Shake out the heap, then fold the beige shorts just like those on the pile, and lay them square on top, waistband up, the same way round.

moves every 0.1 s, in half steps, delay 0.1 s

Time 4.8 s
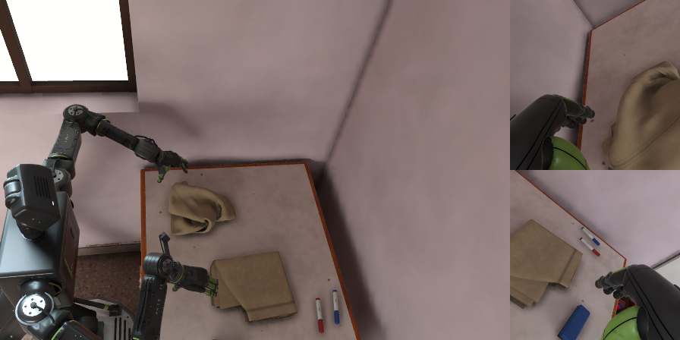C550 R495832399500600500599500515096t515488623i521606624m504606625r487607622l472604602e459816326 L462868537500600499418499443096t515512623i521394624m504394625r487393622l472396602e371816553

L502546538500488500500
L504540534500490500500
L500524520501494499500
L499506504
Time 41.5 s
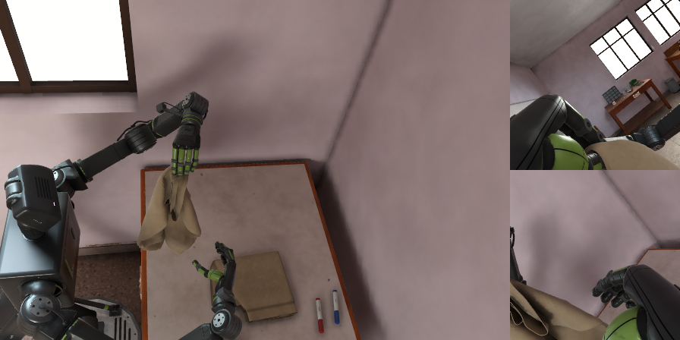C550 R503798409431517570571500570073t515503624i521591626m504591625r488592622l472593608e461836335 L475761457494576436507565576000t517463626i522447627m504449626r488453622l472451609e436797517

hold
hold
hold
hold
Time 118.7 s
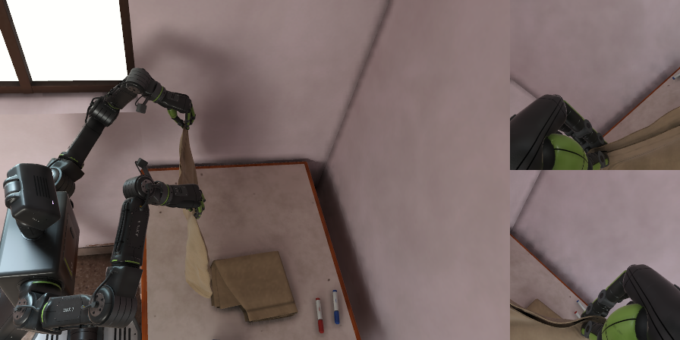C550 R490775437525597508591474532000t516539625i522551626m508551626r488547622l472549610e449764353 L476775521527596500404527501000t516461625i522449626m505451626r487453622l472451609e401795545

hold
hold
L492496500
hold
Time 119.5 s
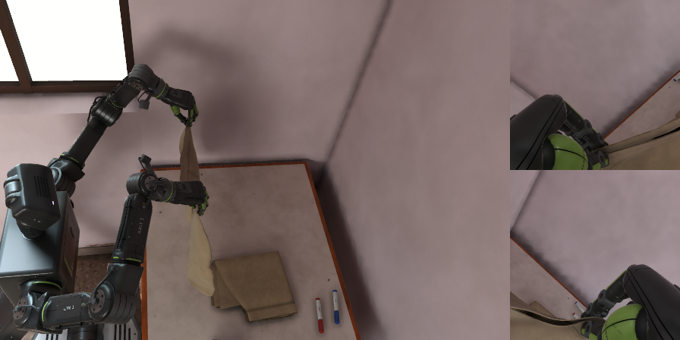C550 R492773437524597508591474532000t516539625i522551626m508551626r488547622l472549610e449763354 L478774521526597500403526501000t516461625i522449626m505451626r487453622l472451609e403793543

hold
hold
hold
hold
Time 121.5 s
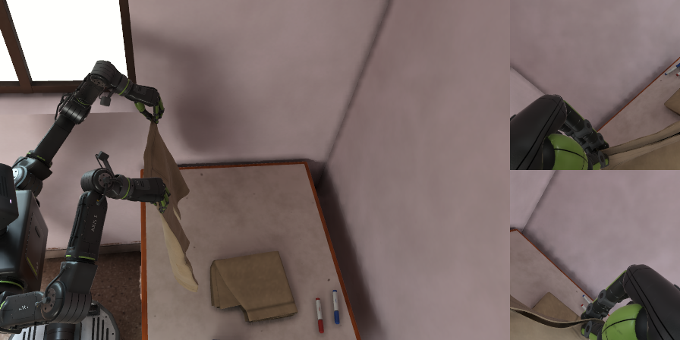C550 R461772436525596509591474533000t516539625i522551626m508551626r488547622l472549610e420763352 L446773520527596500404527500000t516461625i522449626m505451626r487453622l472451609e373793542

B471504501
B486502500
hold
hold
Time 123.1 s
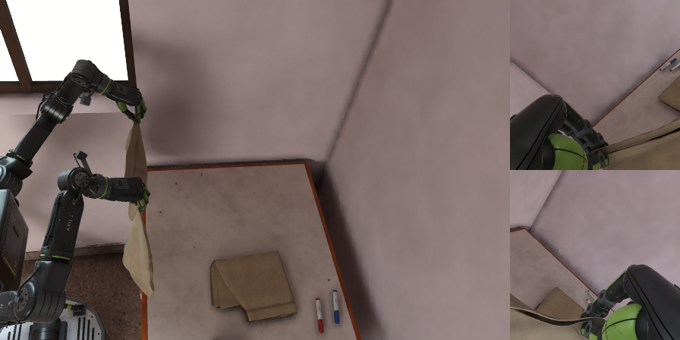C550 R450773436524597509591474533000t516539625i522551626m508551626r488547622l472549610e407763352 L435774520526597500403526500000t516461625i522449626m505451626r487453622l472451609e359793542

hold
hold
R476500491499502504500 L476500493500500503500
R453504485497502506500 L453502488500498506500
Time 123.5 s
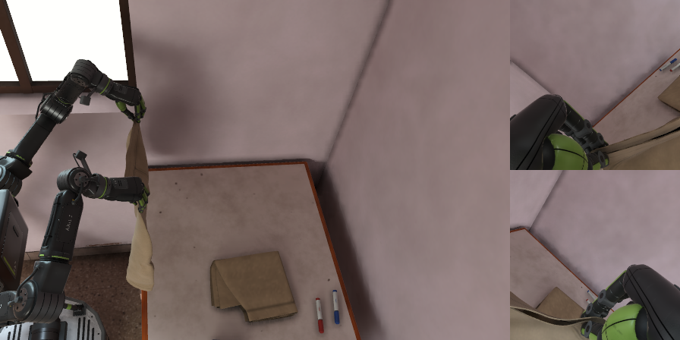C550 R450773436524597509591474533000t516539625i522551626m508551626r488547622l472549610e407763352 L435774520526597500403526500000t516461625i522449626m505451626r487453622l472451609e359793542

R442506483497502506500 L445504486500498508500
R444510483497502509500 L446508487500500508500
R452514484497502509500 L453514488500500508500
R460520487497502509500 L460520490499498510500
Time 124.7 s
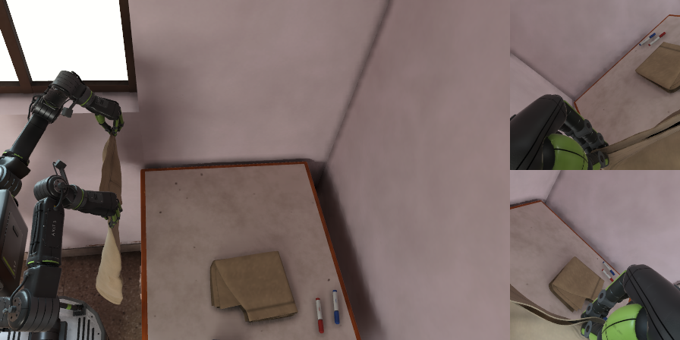C550 R429789431510599503595490530000t516539625i522551626m508551626r488547622l472549610e406764347 L415789516510599500401510497000t515461625i522449626m505451626r487453622l472451609e348800547

R496562496 L496560496
R494568497e515520493 L496566496
R496572496e514520494 L497572497
R496574496 L497574497
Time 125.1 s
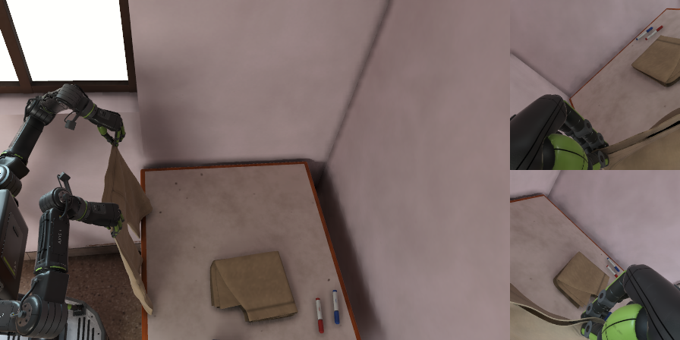C550 R429803431510599503595490530000t516539625i522551626m508551626r488547622l472549610e410768345 L415803516510599501401510497000t515461625i522449626m505451626r487453622l472451609e340807550

R497576497 L497576497
R497576497 L499576499
R497574497 L497574497
R496572496 L497570497
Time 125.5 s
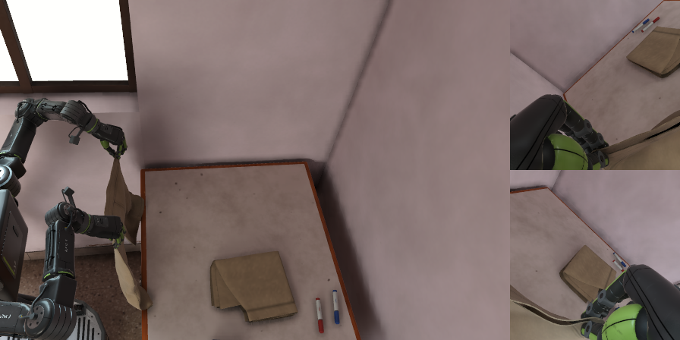C550 R429821430510599503595490530000t516539625i522551626m508551626r488547622l472549610e414775345 L415821516510599501401510498000t515461625i522449626m505451626r487453622l472451609e330812551

R496568496e516526507 L497566497
R497562497e516524507 L497562497
R501556499e516526510 L501556499
R506554500e517528508 L507552498
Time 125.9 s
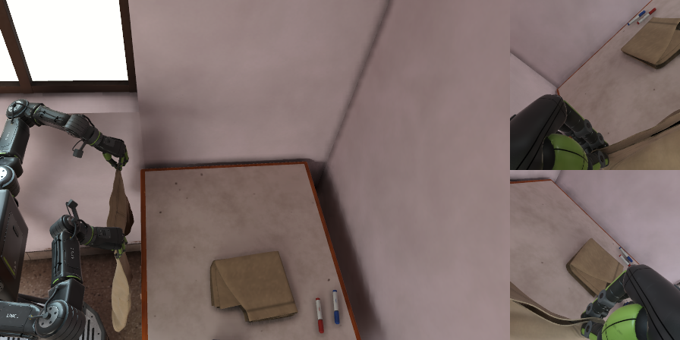C550 R429836430510599502595490530000t516539625i522551626m508551626r488547622l472549610e418781347 L415836516510599500401510498000t515461625i522449626m505451626r487453622l472451609e322814550

R514554500501500501500e516532507 L516552501
R521552501e514532505 L523552502
R528550502e513534507 L528550502
R534550505e513534507 L533548504
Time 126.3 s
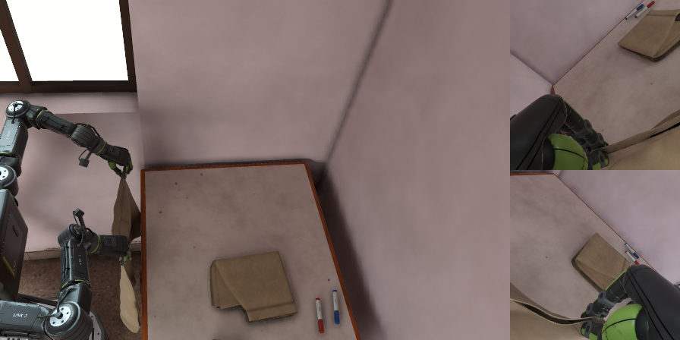C550 R433849431509600503595490530000t516539625i522551626m508551626r488547622l472549610e421788348 L419849516510599501401510498000t515461625i522449626m505451626r487453622l472451609e322815551

R538548506e513534507 L538546503
R540546505e511534505 L543544505
R543544505e510532507 L543542505
R545540505e509530508 L543540505
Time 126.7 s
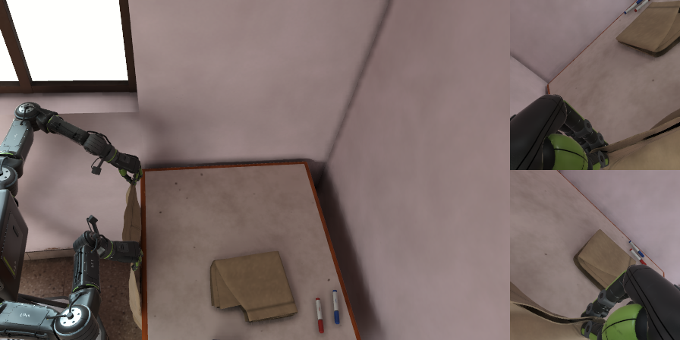C550 R442860433509600503595491530000t516539625i522551626m508551626r488547622l472549610e424795350 L428860518510599500401510498000t515461625i522449626m505451626r487453622l472451609e329818551

R543536505e509528508 L543536505e541508501
R540534505e507528510 L543536505
R543532505e506524511 L543532505
R543530505e504520510 L541532506
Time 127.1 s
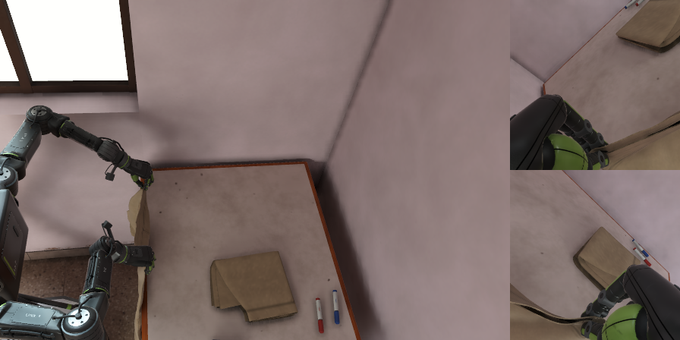C550 R452869434509600503595491530000t516539625i522551626m508551626r488547622l472549610e426802351 L438869520510599500401510498000t515461625i522449626m505451626r487453622l472451609e338820550

R541528506 L543530505
R544526506 L544528506
R545526505 L547528506
R547526506 L547528506
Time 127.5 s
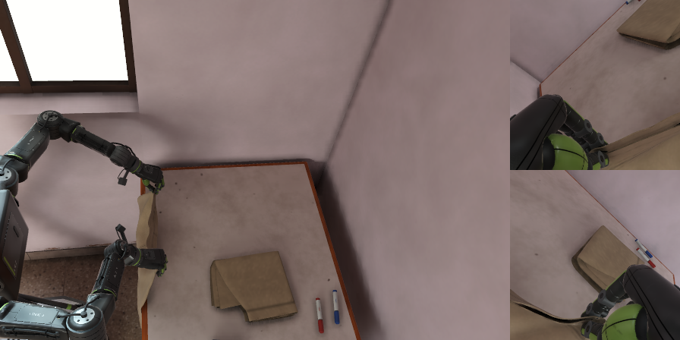C550 R462876436509600503595490530000t516539625i522551626m508551626r488547622l472549610e427807354 L448877521510599500401510498000t515461625i522449626m505451626r487453622l472451609e347824549

R550524506e503518520 L550524506
R552520506e503516525 L551522507
R552518506e503520528 L552522506
R554518507e502522527 L555522506
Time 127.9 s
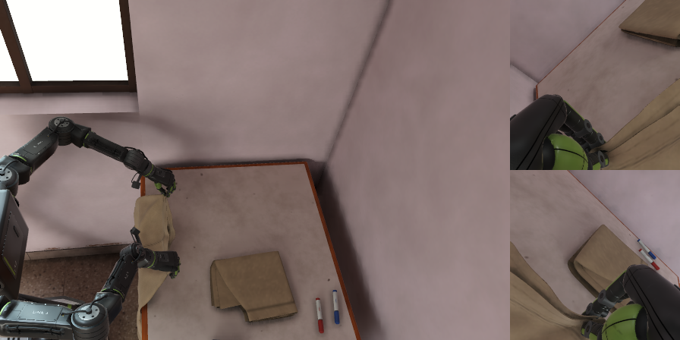C550 R473882438509600503595491530000t516539625i522551626m508551626r488547622l472549610e427811358 L459883523510600501401510498000t515461625i522449626m505451626r487453622l472451609e357827545

R554516507e502524530 L555518506
R552510506e502518532 L553514509
R531508502 L531508505
hold
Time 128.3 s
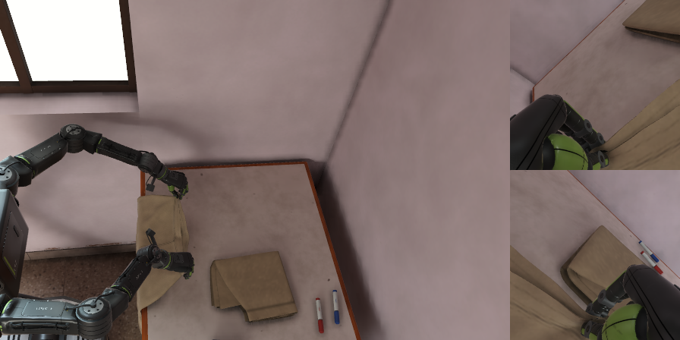C550 R486886440509600503595491530000t516539625i522551626m508551626r488547622l472549610e428815364 L471889525510600500400510498000t515461625i522449626m505451626r487453622l472451609e368830539

hold
hold
hold
hold
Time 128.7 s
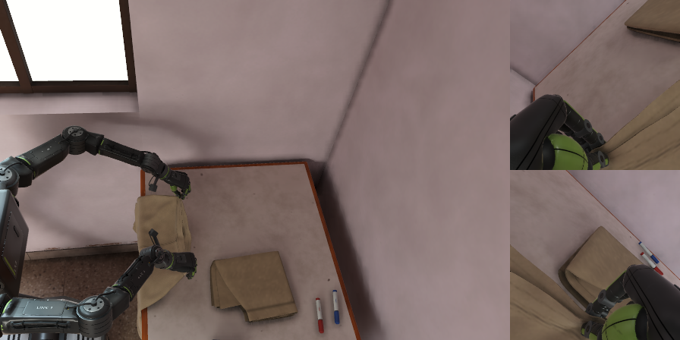C550 R487886440510599503595490530000t516539625i522551626m508551626r488547622l472549610e428816365 L473888526510599501401510498000t515461625i522449626m505451626r487453622l472451609e369831539

L500500497
hold
hold
L499496499
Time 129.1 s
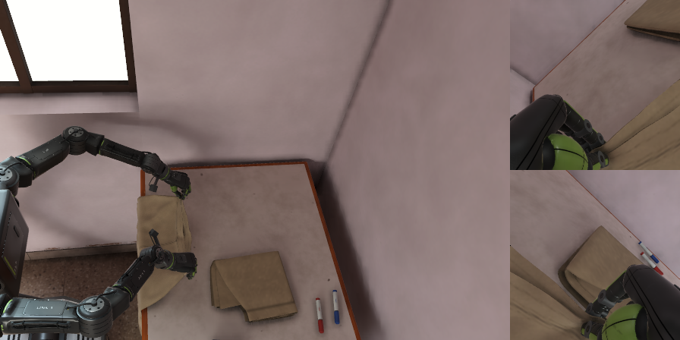C550 R487886440510600503595490530000t516539625i522551626m508551626r488547622l472549610e428816365 L473889526510599501401510498000t515461625i522449626m505451626r487453622l472451609e369831539

hold
hold
hold
hold
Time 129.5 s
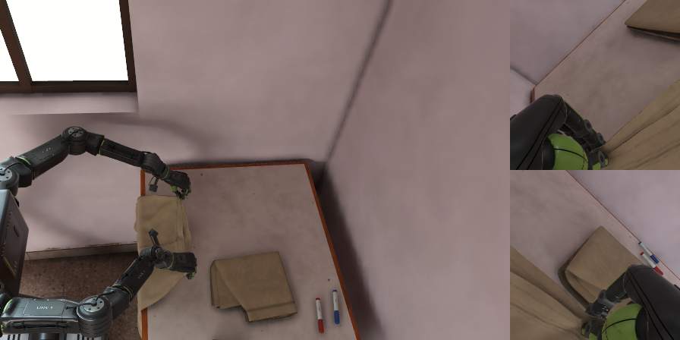C550 R487886440510599503595490530000t516539625i522551626m508551626r488547622l472549610e428816365 L473889526510599501401510498000t515461625i522449626m505451626r487453622l472451609e369831539

hold
hold
hold
hold
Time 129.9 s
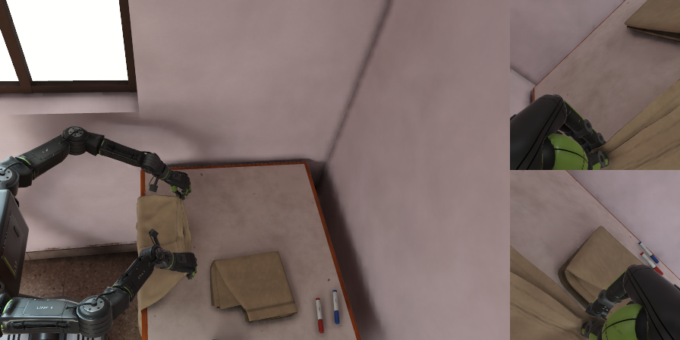C550 R487886440510599503595490530000t516539625i522551626m508551626r488547622l472549610e428816365 L473889526510599501401510498000t515461625i522449626m505451626r487453622l472451609e369831539

hold
hold
hold
hold
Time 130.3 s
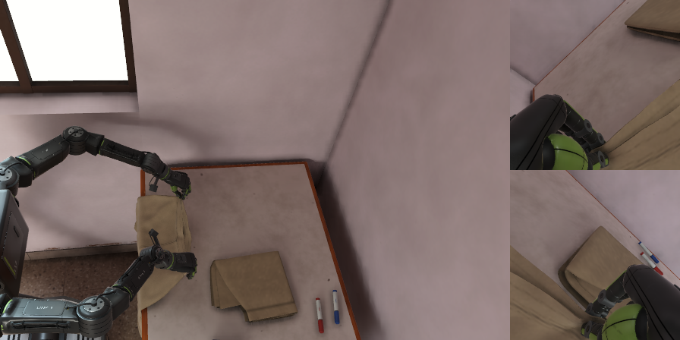C550 R487886440510599503595490530000t516539625i522551626m508551626r488547622l472549610e428816365 L473889526510599501401510498000t515461625i522449626m505451626r487453622l472451609e369831539

hold
B502500500
B510500500
B521500500
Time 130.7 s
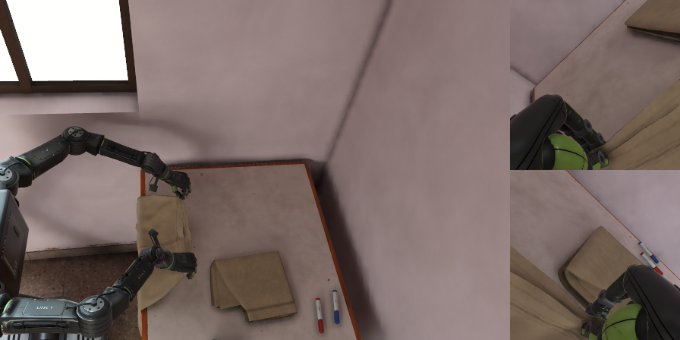C550 R487886440510599503595490530000t516539625i522551626m508551626r488547622l472549610e428816365 L473889526510599501401510498000t515461625i522449626m505451626r487453622l472451609e370831539

B532500500
B540500499
B544500499
R501498499 B544500500
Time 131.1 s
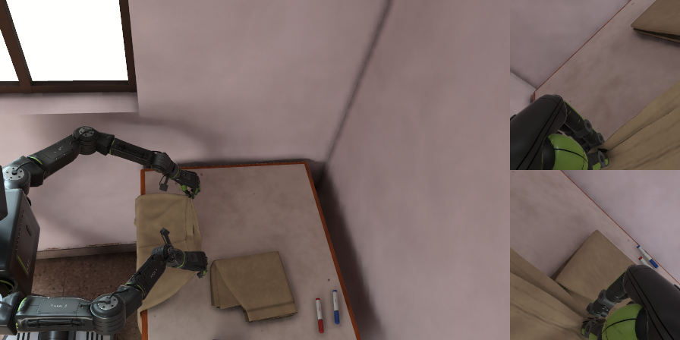C550 R499886442510599503595490530000t516539625i522551626m508551626r488547622l472549610e440816368 L486889528510599501401510498000t515461625i522449626m505451626r487453622l472451609e383831540

B541500500
B533500500
B524500500
B513500500
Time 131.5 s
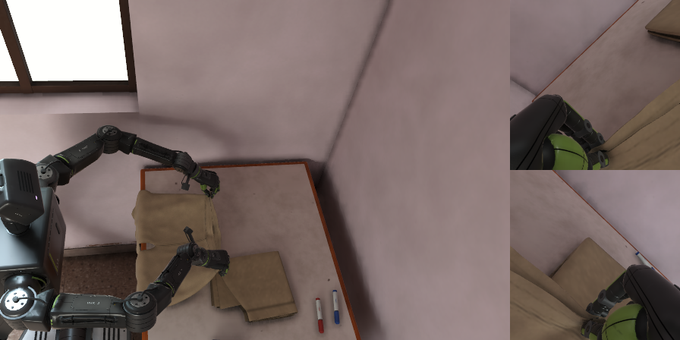C550 R518887445509600503595490530000t516539625i522551626m508551626r488547622l472549610e458816370 L504890531510600501401510498000t515461625i522449626m505451626r487453622l472451609e399831544

hold
B500500500
B501500500
B503500500
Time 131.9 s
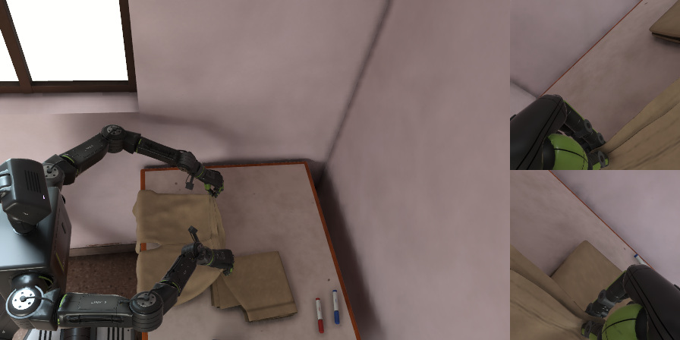C550 R520886445510599503595490530000t516539625i522551626m508551626r488547622l472549610e461815370 L506889531510599501401510498000t515461625i522449626m505451626r487453622l472451609e402831545

L506502497 B504500500
B505500500
B506500500
B506500500
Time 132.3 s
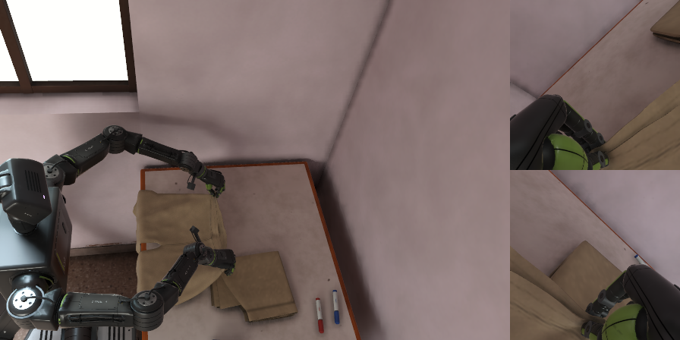C550 R523886446509600503595490530000t516539625i522551626m508551626r488547622l472549610e463816371 L509889532510599501401510498000t515461625i522449626m505451626r487453622l472451609e405831544

B506500500
B507500500
B509500500
B509500499
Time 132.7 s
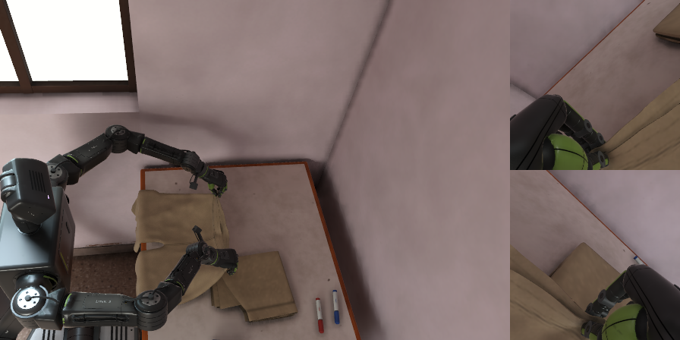C550 R525886446510599503595490530000t516539625i522551626m508551626r488547622l472549610e466816371 L511889532510599501401510498000t515461625i522449626m505451626r487453622l472451609e407831545

B509500499
B510500500
B510500500
B510500500
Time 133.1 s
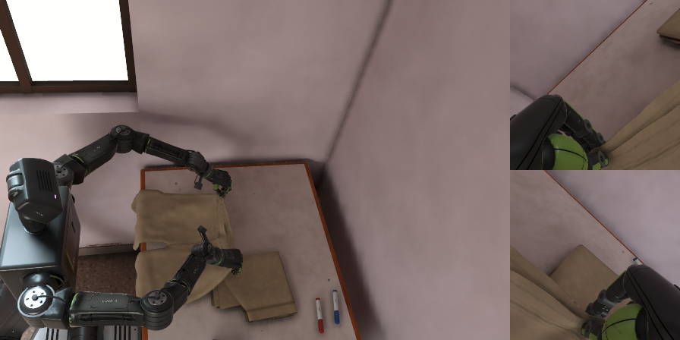C550 R529886447510599503595490530000t516539625i522551626m508551626r488547622l472549610e470816372 L516889532510599501401510498000t515461625i522449626m505451626r487453622l472451609e412831546

B510500500
B511500500
B511500500
B511500500
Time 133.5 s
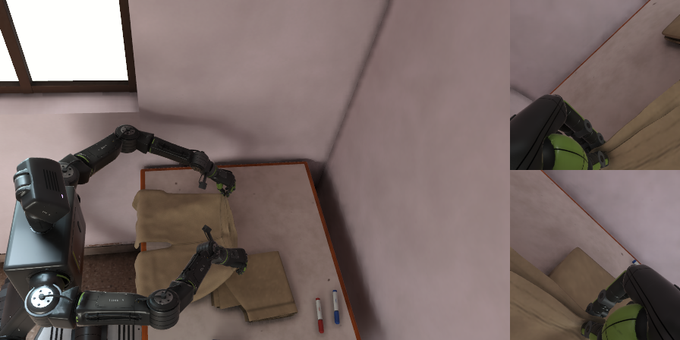C550 R534886448510599503595490530000t516539625i522551626m508551626r488547622l472549610e474816373 L520889533510599501401510498000t515461625i522449626m505451626r487453622l472451609e416831546

B510500500
B510500500
B510500500
B509500500
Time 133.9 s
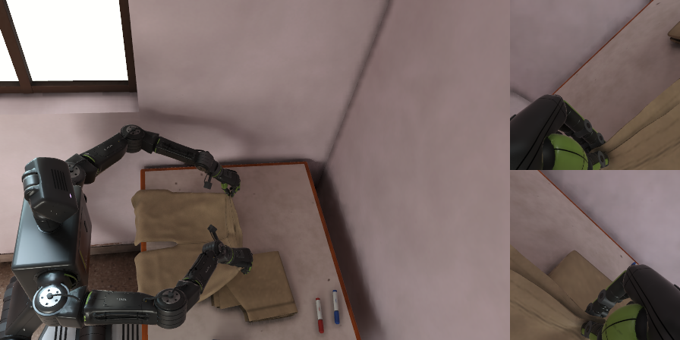C550 R538886448510599503595490530000t516539625i522551626m508551626r488547622l472549610e479816373 L525889534510599501401510498000t515461625i522449626m505451626r487453622l472451609e421831547

B509500500
B509500500
B508500500
B507500500
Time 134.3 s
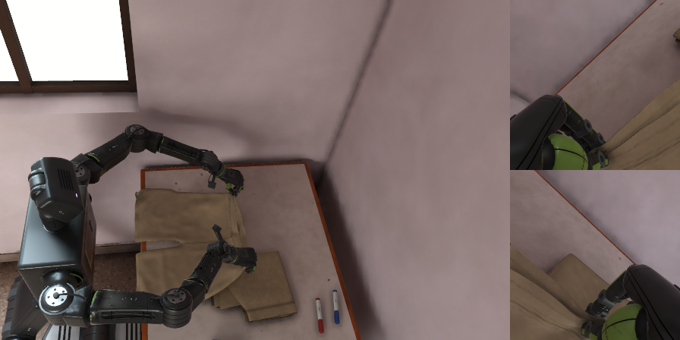C550 R542886449510599503595490530000t516539625i522551626m508551626r488547622l472549610e483816374 L529889535510599501401510498000t515461625i522449626m505451626r487453622l472451609e425831548

B507500500
B506500500
B505500500
B504500500
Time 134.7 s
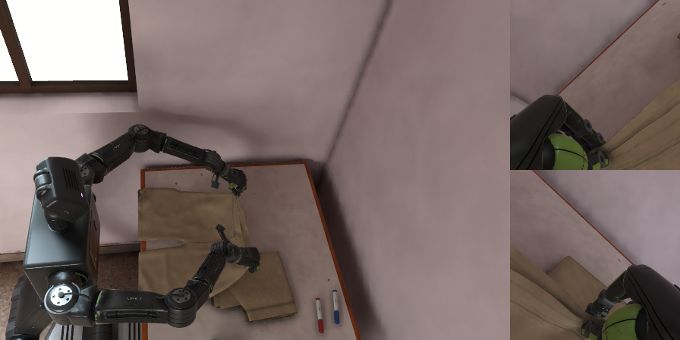C550 R545886449510599503595490530000t516539625i522551626m508551626r488547622l472549610e486816375 L532889535510599501401510498000t515461625i522449626m505451626r487453622l472451609e428831548

B503500500
B503500500
hold
hold
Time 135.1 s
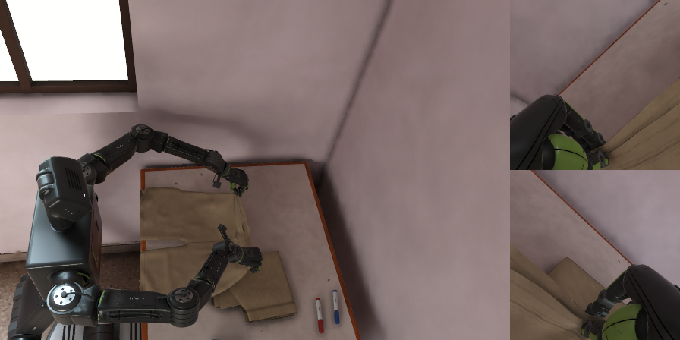C550 R547886450510599503595490530000t516539625i522551626m508551626r488547622l472549610e487816375 L533889535510599501401510498000t515461625i522449626m505451626r487453622l472451609e429831549

hold
hold
R497496497
hold
